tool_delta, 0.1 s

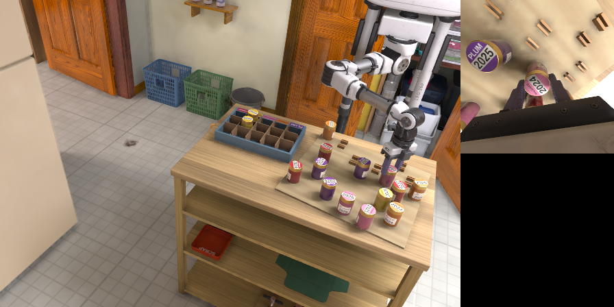R 647 865 1085, 0 100 0, 94 0 35, 47. Base. Camera 1783, 4 60 80, 100 -6 0

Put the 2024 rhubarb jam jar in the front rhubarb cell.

R501499486500500500490
